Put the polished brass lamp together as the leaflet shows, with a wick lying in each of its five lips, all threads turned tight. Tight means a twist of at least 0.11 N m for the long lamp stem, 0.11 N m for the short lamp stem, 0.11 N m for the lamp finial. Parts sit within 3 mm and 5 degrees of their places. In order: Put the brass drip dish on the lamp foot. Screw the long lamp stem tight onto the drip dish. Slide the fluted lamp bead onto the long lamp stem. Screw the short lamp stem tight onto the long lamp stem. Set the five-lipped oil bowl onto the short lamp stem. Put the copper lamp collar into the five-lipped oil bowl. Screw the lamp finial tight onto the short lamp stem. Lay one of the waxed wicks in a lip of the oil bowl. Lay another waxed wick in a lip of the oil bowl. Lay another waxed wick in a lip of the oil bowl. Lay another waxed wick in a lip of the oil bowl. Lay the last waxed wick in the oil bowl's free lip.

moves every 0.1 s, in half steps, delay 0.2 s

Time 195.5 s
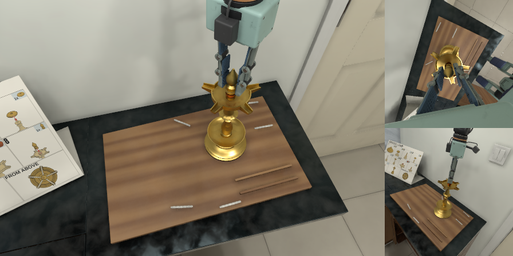C557 R516600343500600500580500440025e555522265

hold
hold
hold
R500500500500550500500
R500500500500598500500
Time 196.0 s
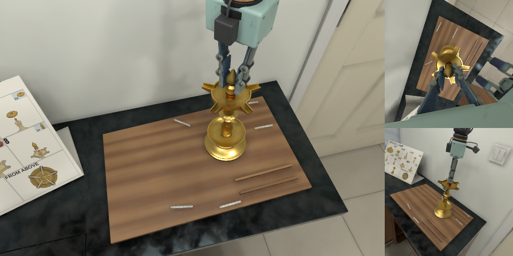C557 R516600343500600500580500440024e555522265

R500500500500614500500e479490491
R500500500500618502500
R500500500500618502500
R500500500500616502500
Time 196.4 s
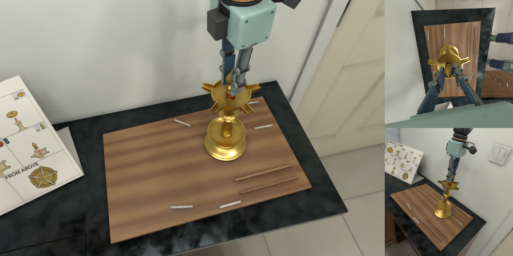C557 R516600343500600500511500401024e550520263

R500500500500616502500
R500500500500616502500
R500500500500618502500
R500500500500618502500
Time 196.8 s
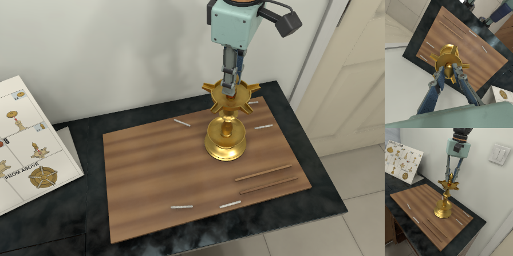C557 R516600343500600500438501421024e544518261

R500500500500618502500
R500500500500616502500e488496497
R500500500500618502500
R500500500500614504500
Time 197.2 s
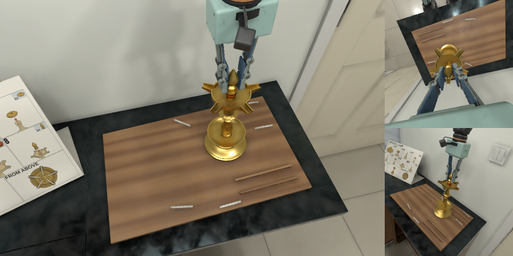C557 R516600343501600500400501500024e540516260

R500500500502616502500
R500500500502616502500
R500500500502618502500
R500500500502618502500
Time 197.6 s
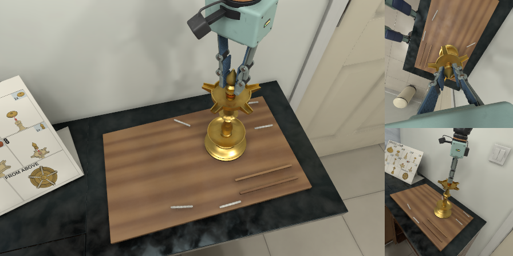C557 R516600343501600500437501577024e536516259

R500500500502616502500
R500500500502616502500
R500500500502618500500
R500500500500616500500e489498495
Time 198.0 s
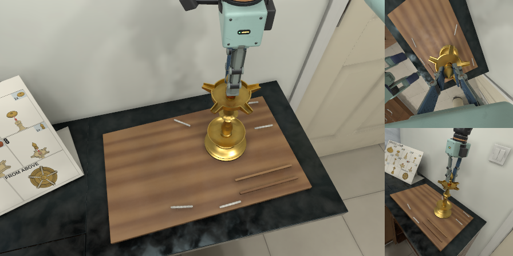C557 R516600343500600499521501598024e532515258

R500500500500616500500
R500500500500608500512
R500500500500566500500
R500500500500522500500
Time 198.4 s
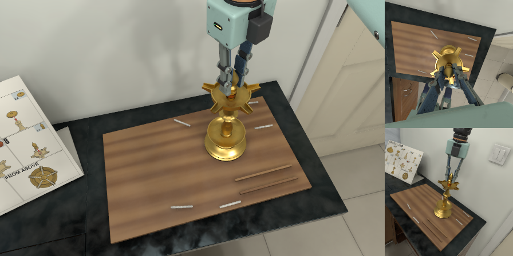C557 R516600343500600500593500537025e528515257

hold
hold
hold
R500500500500450500500
R500500500500400498500
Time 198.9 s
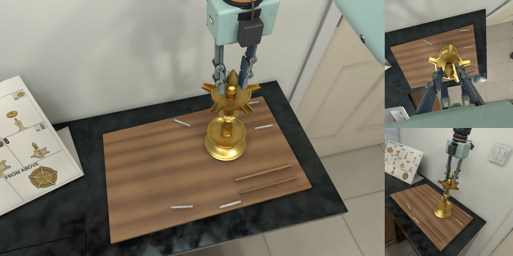C557 R516600343500600500596500528037e528515257

R502500500500384498500
R500500500500382500500
R500500500500384500500e524502503
R500500500500382500500
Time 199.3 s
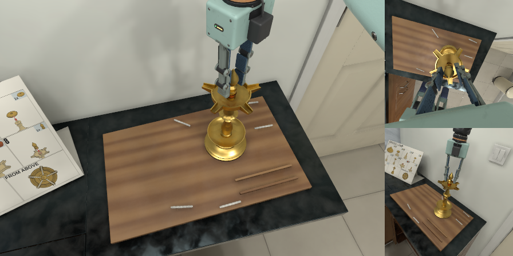C557 R516600343500600500546500589036e531515258

R502500500500382498500
R500500500500384498500
R498500500500384500500
R500500500500382500500
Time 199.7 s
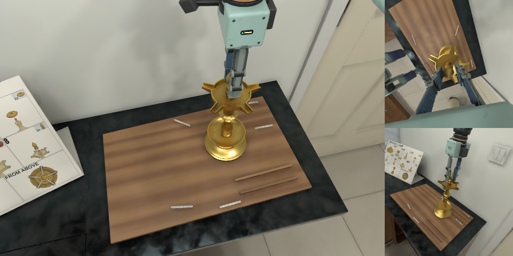C557 R516600343501600500460500592036e535516259

R500500500500384500500
R500502500500386500500
R500502500500382498500e525504507
R500500500500384498500
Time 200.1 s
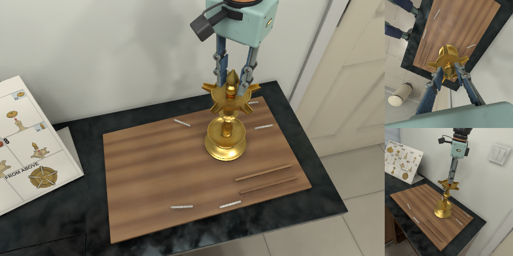C557 R516600343500600500407500536036e539516260

R500498500500382500500
R500500500500384500500
R500502500500384498500
R500500500500384498500
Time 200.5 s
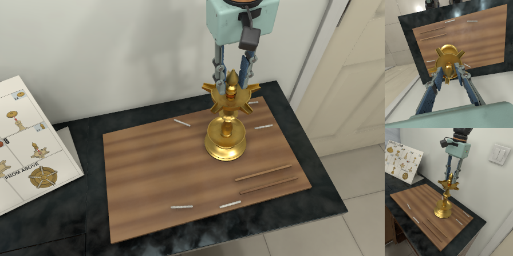C557 R516600343500600500414500450036e544517261

R500500500500382500500
R500500500500384500500e531512510
R500500500500384500500
R500500500500386500500
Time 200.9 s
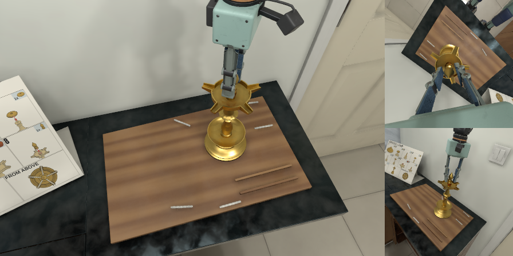C557 R516600343500600500496500400036e549519263

R500500500502384500500
R500500500502392500475
R500500498500432498500
R500500500500478498500
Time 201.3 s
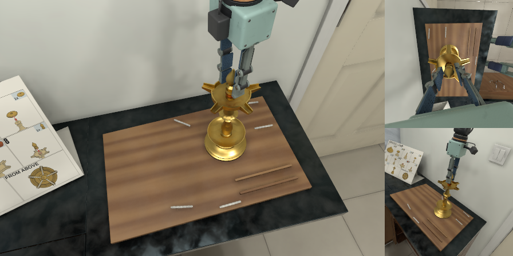C557 R516600343500600500574500432035e555522265

hold
hold
hold
hold
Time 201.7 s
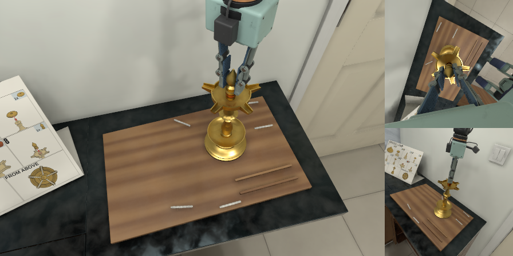C557 R516600343500600500580500440024e555522265

hold
R500500500500550502500
R500502500500598502500
R500502500500616502500e479490491
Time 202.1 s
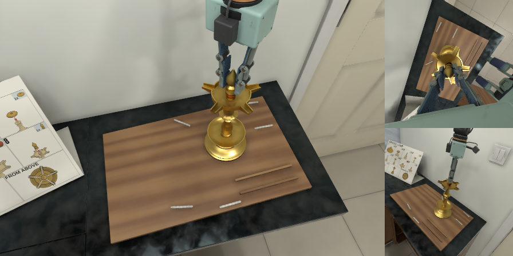C557 R516600343500600500561500421024e554522265

R500502500500614502500
R500502500500616502500
R500502500500618502500
R500502500500618502500
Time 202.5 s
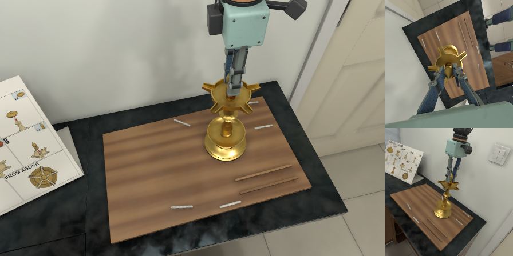C557 R516600343500600500489500401024e548519263

R500500500500616502500
R500500500500616502500
R500500500500618502500
R500500502500614502500e486496496
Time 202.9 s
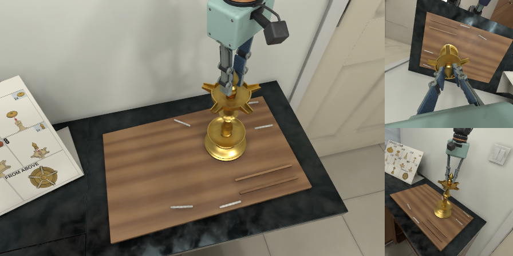C557 R516600343500600500415500447024e543517261

R500500502500614502500
R500500502500618502500
R500502502500618502500
R500502500500616502500
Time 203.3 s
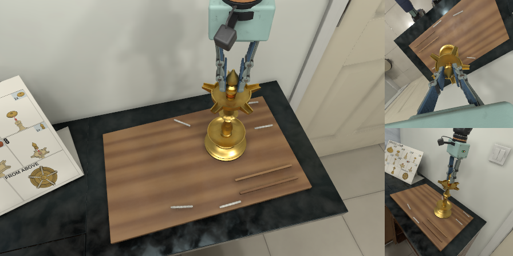C557 R516600343501600500405501532024e539516260

R500502500502616502500
R500502500502618502500
R500502500502618502500
R500502500502616502500e493496495
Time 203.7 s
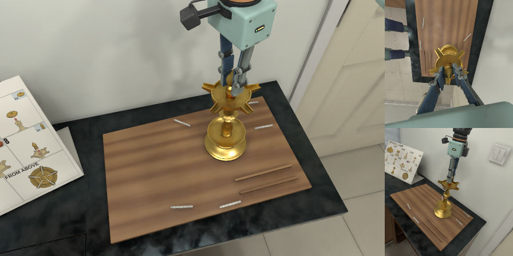C557 R516600343501600500466501594024e534516259

R500502500502616502500
R500502500502616502500
R500502500502616502500
R500502500502616502500
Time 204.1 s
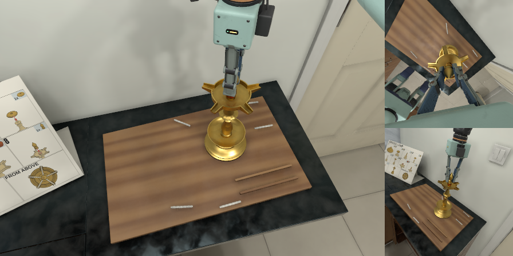C557 R516600343501600499552500585024e531515259

R500502500502608500512
R500502500502568500500
R500500500
R502498500500504500500
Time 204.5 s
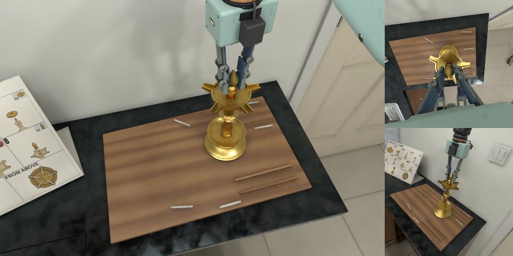C557 R516601343500600500596500528037e528515258

R500498500500500500500
hold
R500500500
hold
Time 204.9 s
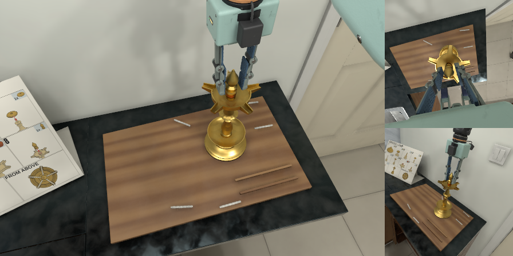C557 R516600343500600500596500527036e528515257

hold
R500500500500450500500
R500500500500400500500
R500500500500384498500
R500500500500384498500
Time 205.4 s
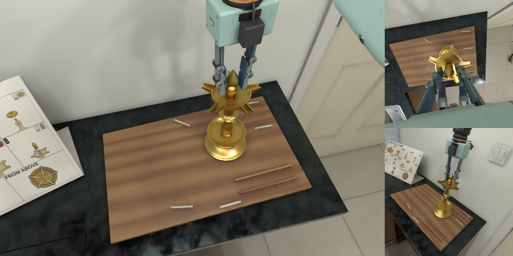C557 R516600343500600500586500551037e529515258

R500500500500384500500e524502505
R500500500500384500500
R502500500500384500500
R500500500500382500500
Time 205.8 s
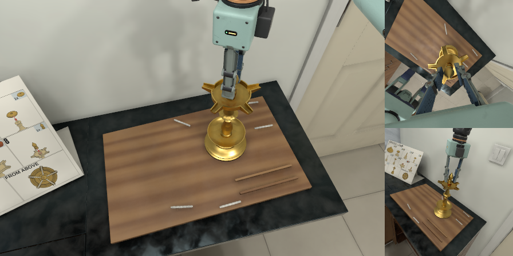C557 R516600343500600500515500599036e533515258

R500500502500384498500
R500500500500382498500
R498500500500386500500
R500500500500384500500e526504505
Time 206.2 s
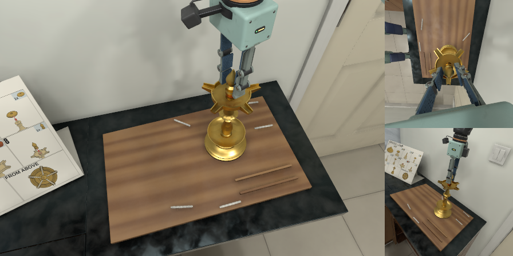C557 R516600344500600500431500573036e537516259

R500500500500384500500
R500500500500386498500
R500500500500384498500
R500502500500384500500
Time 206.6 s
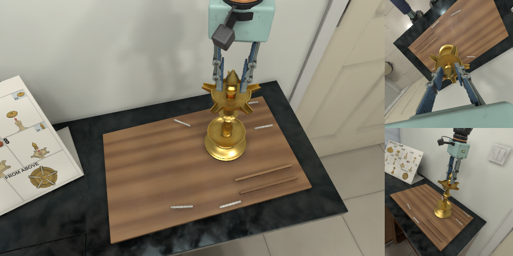C557 R516600344500600500400500492037e542517260

R500502500500384500500
R500500500500384498500e525508507
R500500500500384498500
R502500500500384500500
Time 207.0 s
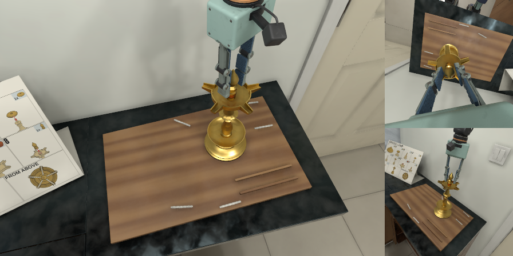C557 R516600343500600500444500417036e546518262

R500500500500382500500
R500500498500390500475
R500500500500432500500
R500500500
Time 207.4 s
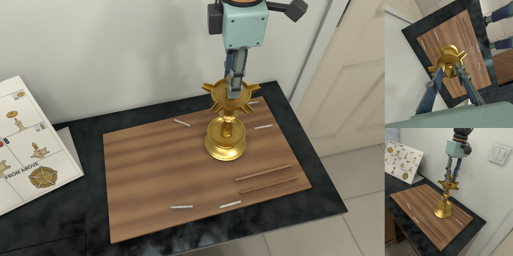C557 R516600343500600500537500407034e551520264

R498500500500498500500
hold
hold
hold
